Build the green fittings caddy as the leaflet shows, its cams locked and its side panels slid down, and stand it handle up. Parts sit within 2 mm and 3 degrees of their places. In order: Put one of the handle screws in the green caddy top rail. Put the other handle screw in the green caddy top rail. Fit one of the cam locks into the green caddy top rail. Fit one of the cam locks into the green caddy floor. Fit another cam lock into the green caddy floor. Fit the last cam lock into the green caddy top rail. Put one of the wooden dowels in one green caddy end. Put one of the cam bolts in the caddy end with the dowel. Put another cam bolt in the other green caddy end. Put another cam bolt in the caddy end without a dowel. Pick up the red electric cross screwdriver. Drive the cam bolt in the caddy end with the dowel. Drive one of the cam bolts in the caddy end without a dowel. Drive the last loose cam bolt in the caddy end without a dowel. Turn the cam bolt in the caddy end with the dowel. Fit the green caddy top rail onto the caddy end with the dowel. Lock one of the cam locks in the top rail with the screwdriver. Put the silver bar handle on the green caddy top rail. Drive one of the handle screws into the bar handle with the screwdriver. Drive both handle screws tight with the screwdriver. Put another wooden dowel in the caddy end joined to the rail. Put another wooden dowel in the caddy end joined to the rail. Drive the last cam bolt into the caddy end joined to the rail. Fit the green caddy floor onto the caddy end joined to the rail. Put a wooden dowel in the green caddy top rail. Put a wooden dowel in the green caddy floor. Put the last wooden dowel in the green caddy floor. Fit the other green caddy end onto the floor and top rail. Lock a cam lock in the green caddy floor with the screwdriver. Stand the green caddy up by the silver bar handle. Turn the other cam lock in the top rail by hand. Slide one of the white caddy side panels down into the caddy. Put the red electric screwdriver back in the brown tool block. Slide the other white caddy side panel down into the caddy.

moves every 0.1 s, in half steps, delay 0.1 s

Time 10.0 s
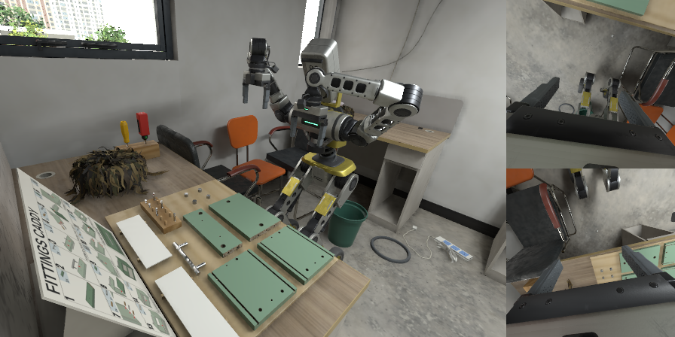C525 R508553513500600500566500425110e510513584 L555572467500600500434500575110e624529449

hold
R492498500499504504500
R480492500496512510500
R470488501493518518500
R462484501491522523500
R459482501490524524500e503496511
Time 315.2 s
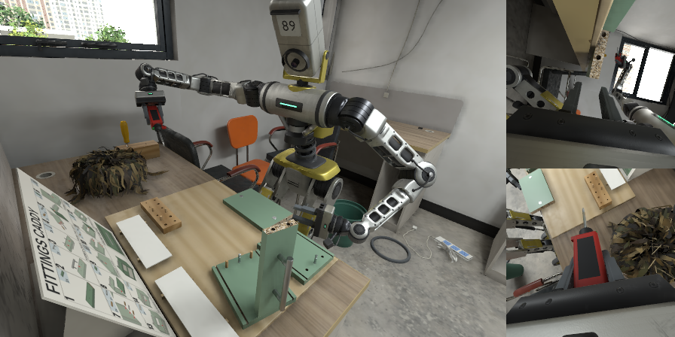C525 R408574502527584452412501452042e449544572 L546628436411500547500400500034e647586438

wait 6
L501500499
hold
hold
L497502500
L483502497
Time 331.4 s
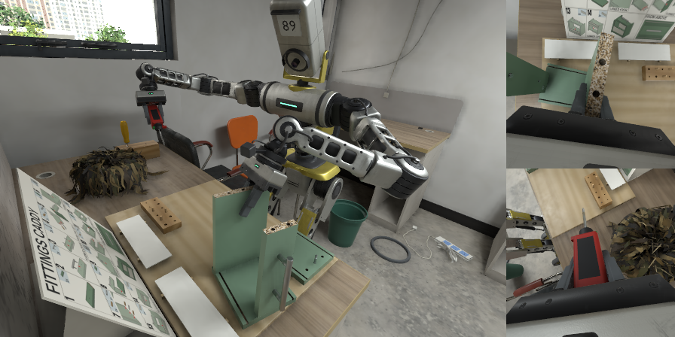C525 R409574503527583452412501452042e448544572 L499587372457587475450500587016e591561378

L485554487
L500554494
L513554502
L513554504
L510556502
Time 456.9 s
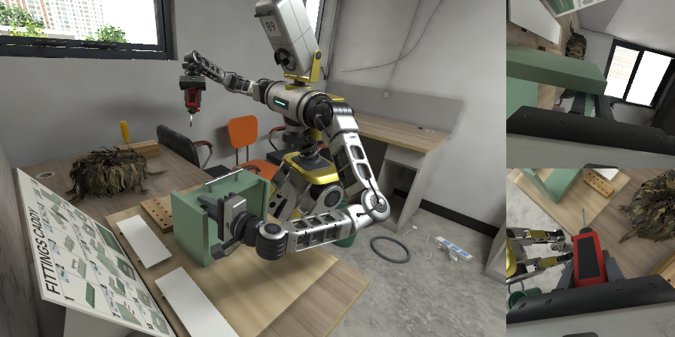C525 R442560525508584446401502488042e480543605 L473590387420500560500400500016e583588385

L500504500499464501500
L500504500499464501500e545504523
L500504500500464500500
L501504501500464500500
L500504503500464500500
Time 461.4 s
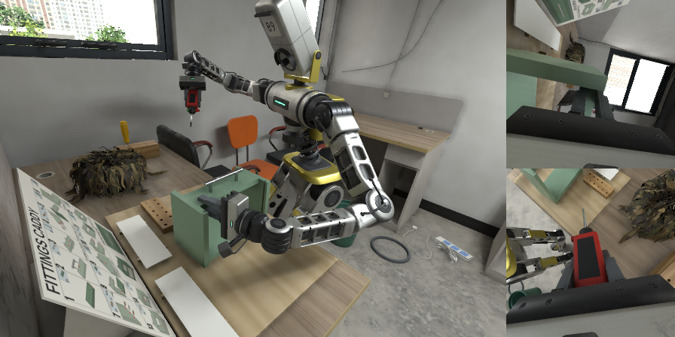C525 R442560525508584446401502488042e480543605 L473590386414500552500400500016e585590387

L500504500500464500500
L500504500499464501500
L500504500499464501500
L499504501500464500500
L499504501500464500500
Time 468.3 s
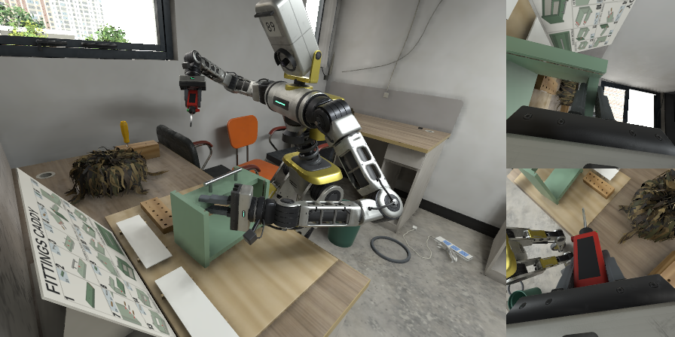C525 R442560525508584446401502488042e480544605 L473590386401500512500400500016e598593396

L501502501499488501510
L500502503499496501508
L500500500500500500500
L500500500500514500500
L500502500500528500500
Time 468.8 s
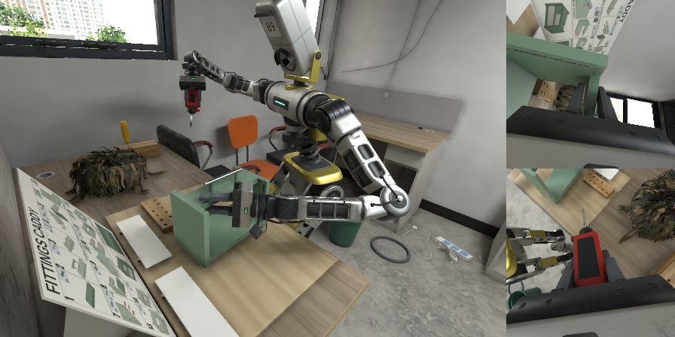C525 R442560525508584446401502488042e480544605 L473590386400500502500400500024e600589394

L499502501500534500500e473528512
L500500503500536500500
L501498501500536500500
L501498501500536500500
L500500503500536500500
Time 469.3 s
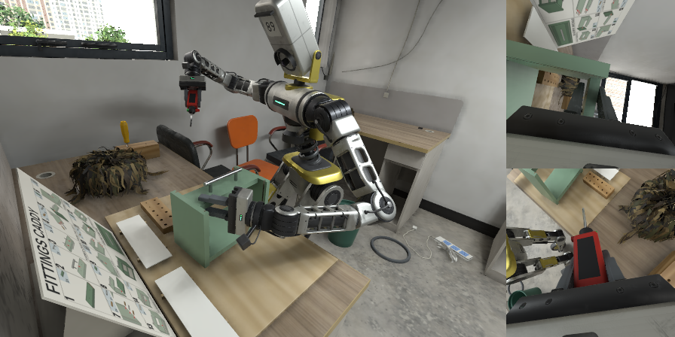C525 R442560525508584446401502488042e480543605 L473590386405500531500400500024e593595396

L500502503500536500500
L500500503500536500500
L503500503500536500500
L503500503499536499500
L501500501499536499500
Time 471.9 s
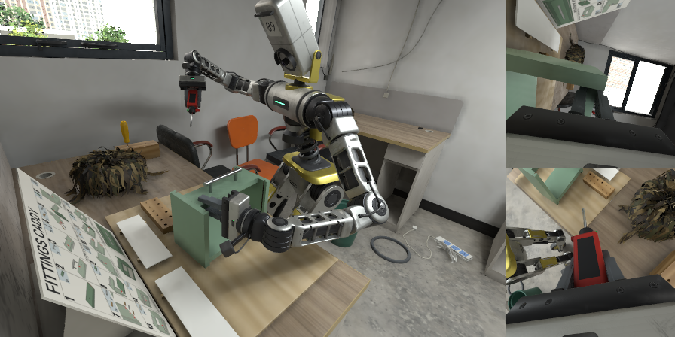C525 R442560525508584446401502488042e480543605 L474590386413500549500400500016e586594391

L499502499500464500500
L499504499500464500500
L500504500500464500500e535490510
L499504501500462500500
L499502501500466500500
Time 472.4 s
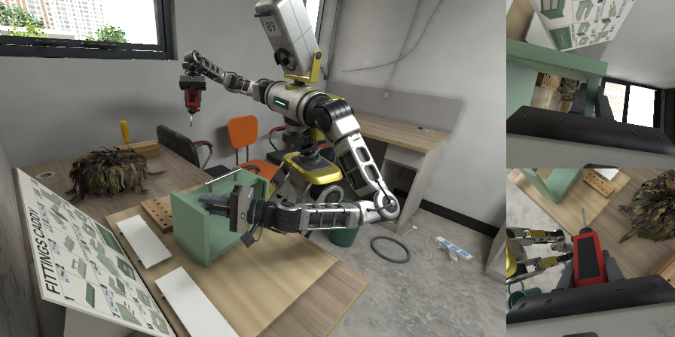C525 R442560525508584446401502488042e480543605 L473590386402500518500400500016e597594396

L500502503500478500500
L500502503499488501510
L500502503499494501508
hold
hold
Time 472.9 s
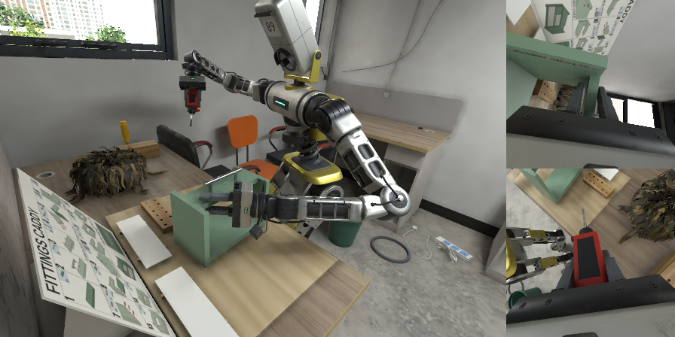C525 R442560525508584446401502488042e480543605 L473590386400500501500400501024e600589394

hold
hold
L525500500
L552500499
L566502499500502500500
L564506496500506500500
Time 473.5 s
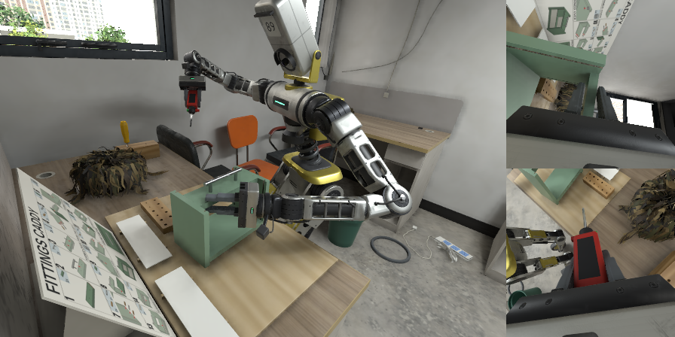C525 R442560525508584446401502488042e480543605 L479590386400500500500400501024e605590399

L543522489501518499500
L520536483501530499500
L507540479501536501500
L504540479501538501500
L503540480500538500500e452500454
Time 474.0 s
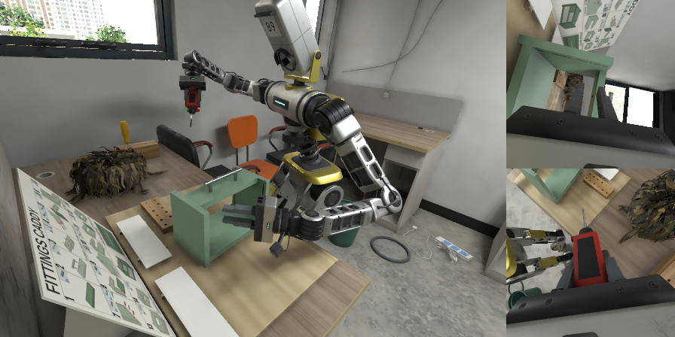C525 R442560525508584446401502488042e480543605 L489597383402500520500400500024e605598409

L504540482500536500500
L506532483500530500500
L504522487500522500500
hold
hold
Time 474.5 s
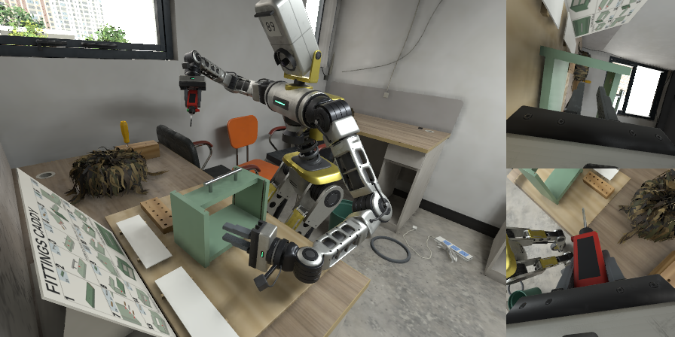C525 R442560525508584446401502488042e480543605 L490606378412499547501400500024e593598399

L500500500499500499500
hold
hold
hold
hold
L491490503500510500500
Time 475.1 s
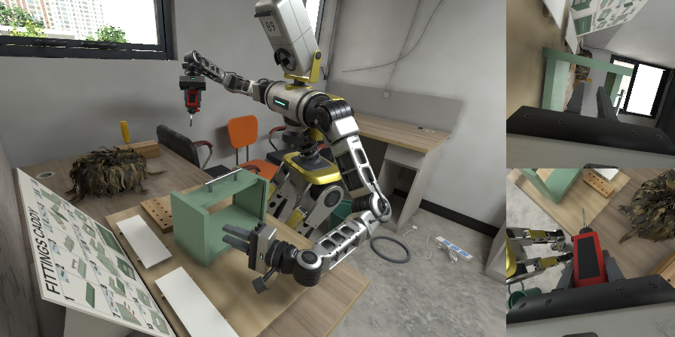C525 R442560525508584446401502488042e480543605 L490606377412500548500400500024e592598398

L483480505500518500500
L479472507500522500500
L480470508500522500500
L480470505500522500500
L480470505500522500500
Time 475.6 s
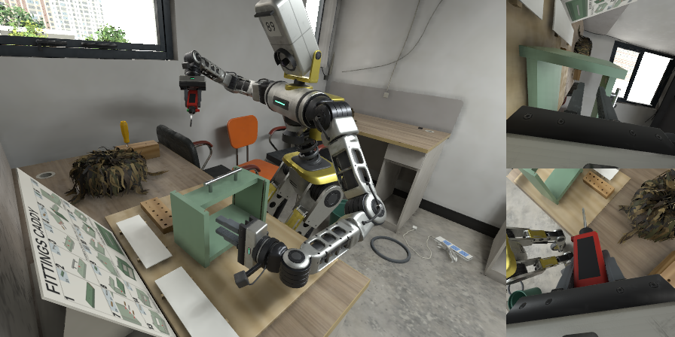C525 R442560525508584446401502488042e480543605 L485600379422500563500400500024e585595392

L480470505500524500500
L480470505500524500500
L479470507500522500500
L479472510500520500500
L477482517500514500500
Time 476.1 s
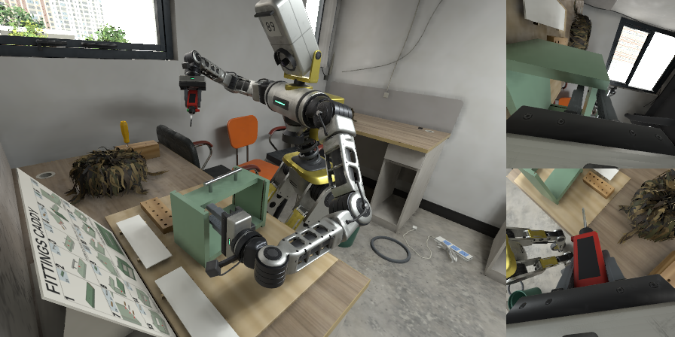C525 R442560525508584446401502488042e480543605 L480592381437500578500400500024e571591385

L477492525500508500500
L478498527
L481498524
L487500515
L496500507500500500476
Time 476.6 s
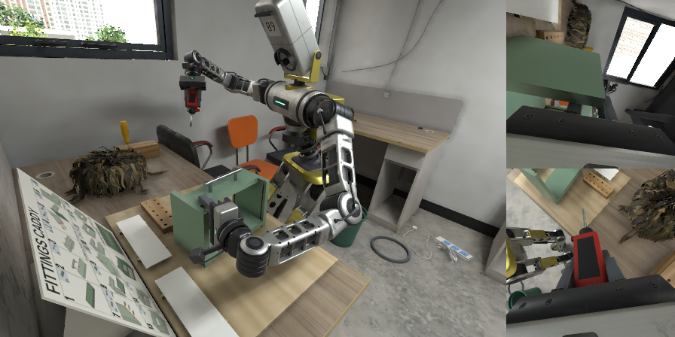C525 R442560525508584446401502488042e480543605 L474590387442500581500400500024e565591385

L500500500
L501500499499498501500
hold
L500502500500494500500
L499502499500482500500e538506505
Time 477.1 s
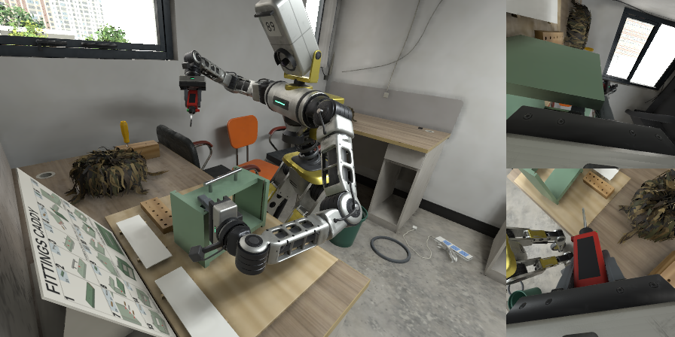C525 R442560525508584446401502488042e480543605 L474590387441500581500400500016e565591385

L500502497500468500500
L500502497500460500500
L500502497500458500500
L500504497500458500500
L500504497500460500500
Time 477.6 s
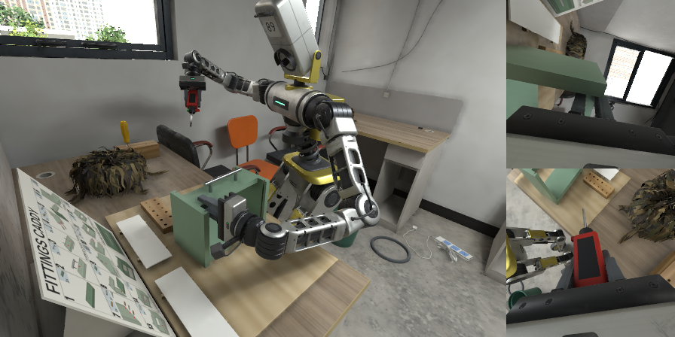C525 R442560525508584446401502488042e480544605 L474590387420500560500400500016e579594389

L500504497500460500500
L500504497500460500500
L500504497500458500500
L500504497500458500500
L500504497500458500500e542488512
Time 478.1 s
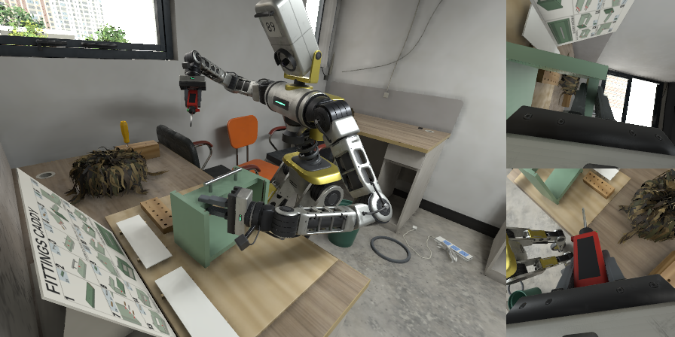C525 R442560525508584446401502488042e480544605 L473590386404500527500400500016e592597397

L501504499501462501500
L500502500500474500500
L501502501499488501510
L500502503500494500508
hold
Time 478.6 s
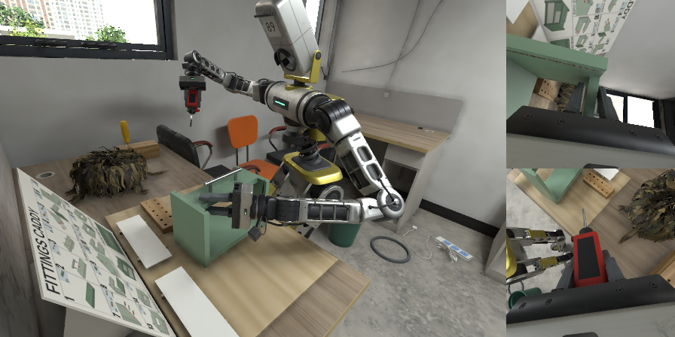C525 R442560525508584446401502488042e480544605 L473590386400500505500400500026e599593397

hold
hold
hold
L525500497
L551500498
L565502498500502500500
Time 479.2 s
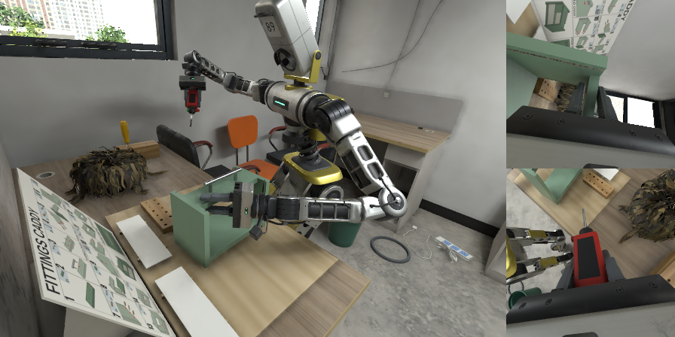C525 R442560525508584446401502488042e480544605 L475590386400500504500400500024e601592397

L562506495499504501500
L543520489500516500500
L523534483500528500500
L510540479501534501500e461518485
L506542480501536501500
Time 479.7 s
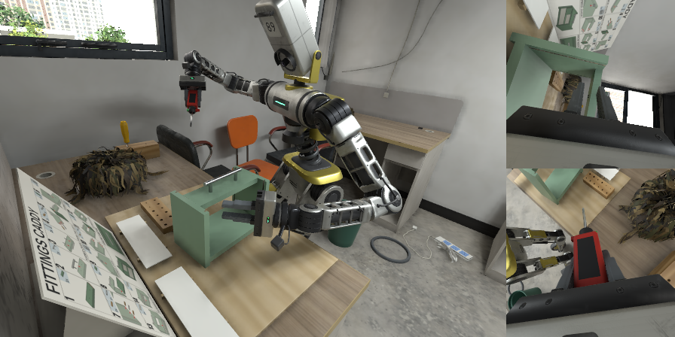C525 R442560525508584446401502488042e480544605 L488594383401501515499400501024e606598410

L504542482500536500500
L504540482500534500500
L503532486500528500500
L503524489499520499500
L503512494499512499500
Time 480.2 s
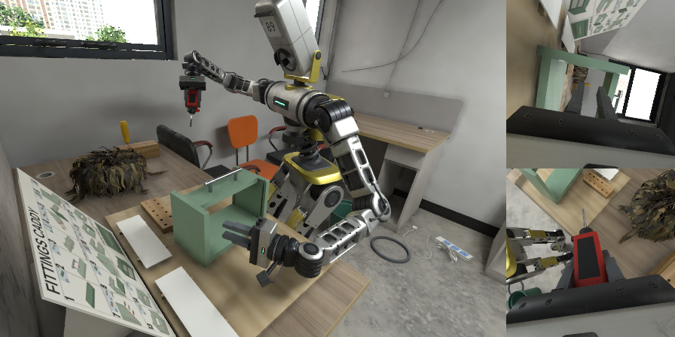C525 R442560525508584446401502488042e480544605 L490605378410499544501400500024e593600401

hold
hold
hold
hold
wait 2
L491490503500506500500
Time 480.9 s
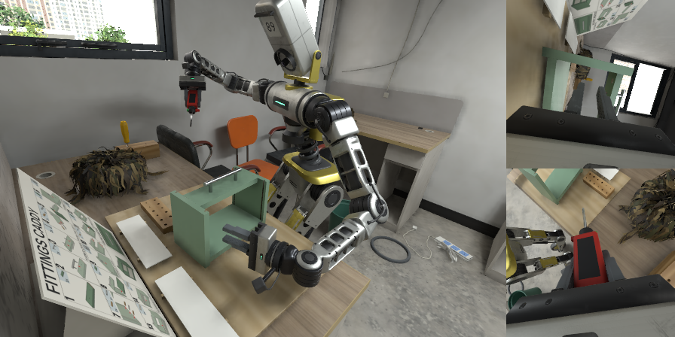C525 R442560525508584446401502488042e480544605 L490606378413500549500400500024e591599399

L483478505500516500500
L480472505500520500500
L480470505500520500500
L482468507500520500500
L480468508500522500500
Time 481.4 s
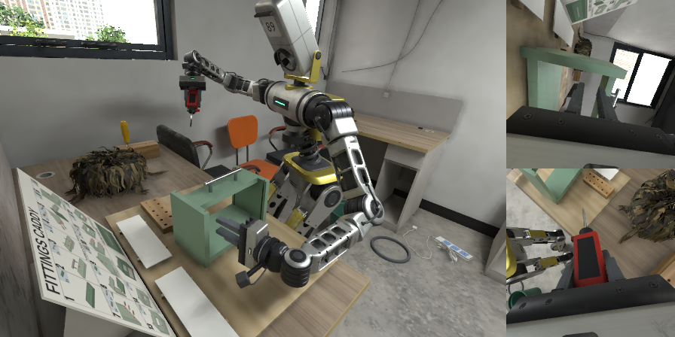C525 R442560525508584446401502488042e480544605 L485600379421500562500400500024e584597393

L480470508500522500500
L479470507500522500500
L479472507500520500500
L479474510500518500500
L479482518500512500500
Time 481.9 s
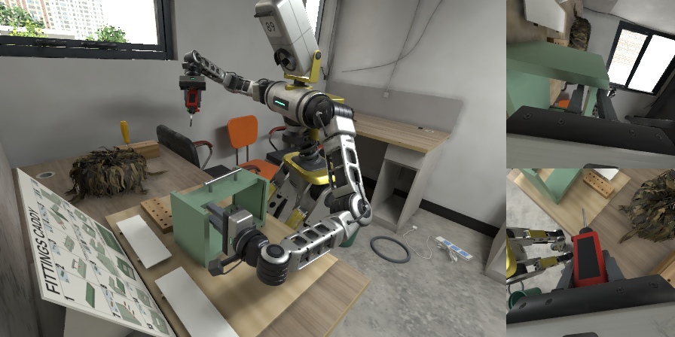C525 R442560525508584446401502488042e480544605 L480592381435500576500400500024e572592386

L479492524
L480500525
L483500522
L490500513
L496500504500500500476
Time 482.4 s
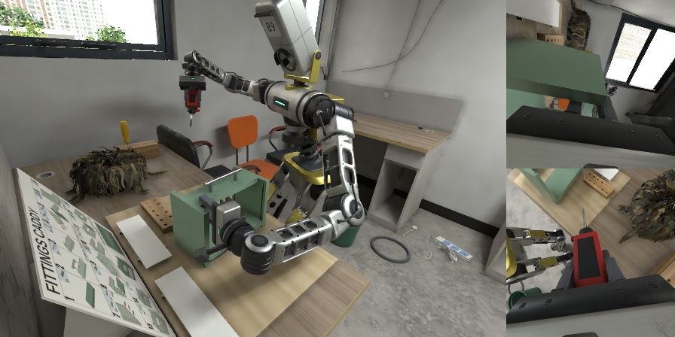C525 R442560525508584446401502488042e480544605 L475590387438500578500400500024e567593386

L500500500
L500500500500498500500e507494496
Le510494496
L500504500499494499500
L500504500499480499500
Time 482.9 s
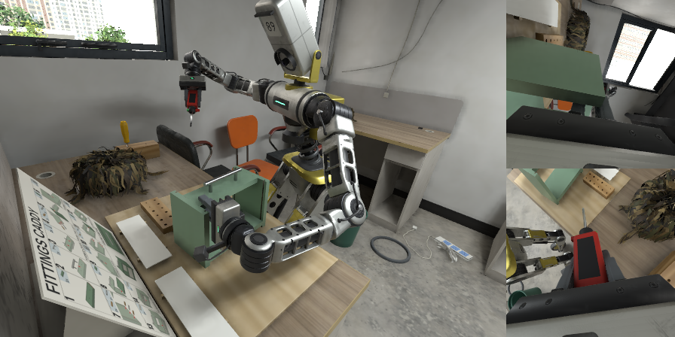C525 R442560525508584446401502488042e480543605 L474590387437500578500400500016e568592386

L499504499500466500500
L499504499500460500500
L499506499500458500500
L499504499500458500500
L500504497500458500500
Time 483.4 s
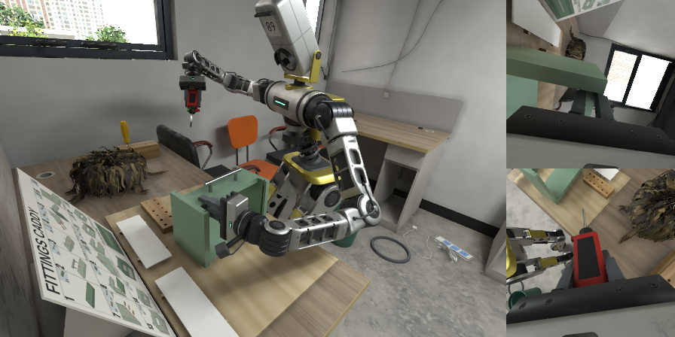C525 R442560525508584446401502488042e480543605 L474590387417500555500400500016e581596391

L500504497500458500500
L500504500500462500500
L500504500500474500500
L501504501500486500510
L501504501500494500508
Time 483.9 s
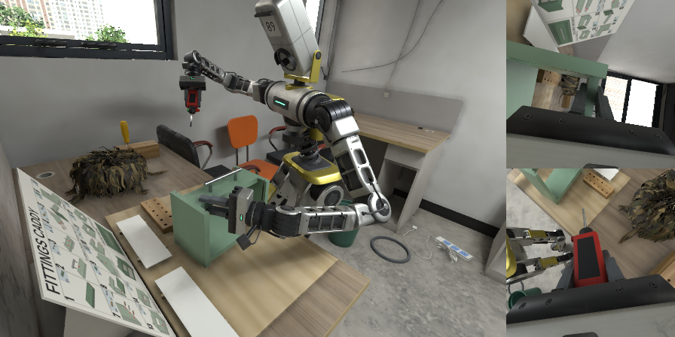C525 R442560525508584446401502488042e480543605 L474590386404500528500400500016e592598398

hold
hold
hold
hold
L524500493
L550500485
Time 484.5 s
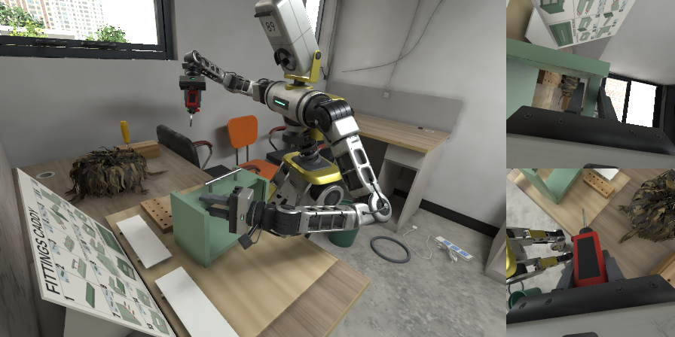C525 R442560525508584446401502488042e480543605 L474590386404500527500400500024e593598399

L564504482
L561512482500504500500
L547544479500516500500
L530572476500526500500
L516572479501524501500
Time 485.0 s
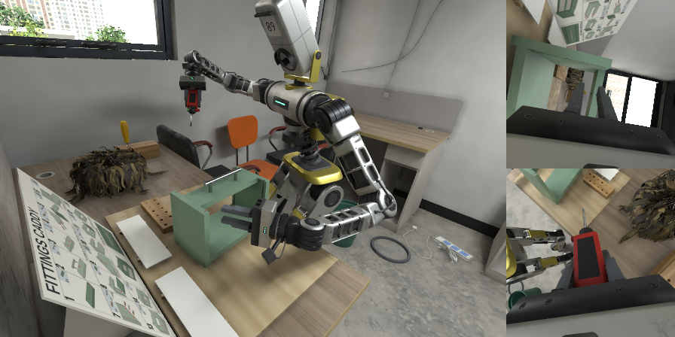C525 R442560525508584446401502488042e480543605 L489597381406500534500400500024e600598405

L509554486500518500500
L504530496500512500500
L501510499
hold
hold
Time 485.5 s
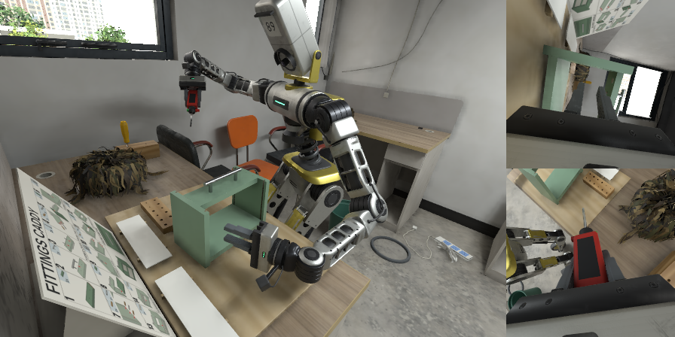C525 R442560525508584446401502488042e480543605 L491606378411500545500400500024e593601402

hold
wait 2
L499500487502494490540
L497498475502488482540e521474479
L499496465503486475540
L500496460505484470529
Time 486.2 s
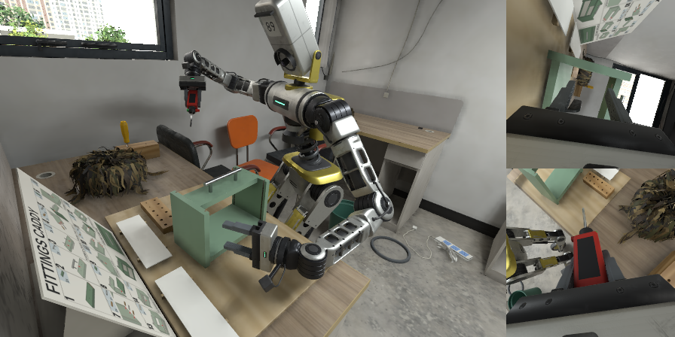C525 R442560525508584446401502488042e480543605 L490606375409508540491400499065e595598400

L500498458505482468500
L499498459505480468500
L496498459505480470500
L495498463505482470500
L493500467505482468500
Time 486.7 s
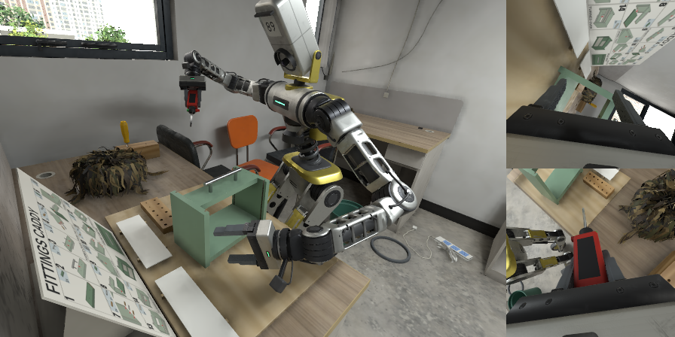C525 R442560525508584446401502488042e480543605 L490606364409533525463407490086e600584390

L492502469505482468500
L492504472503482469500
L490504473503482469500e476408453
L488506479506482469500
L487506481506484472500e458410463
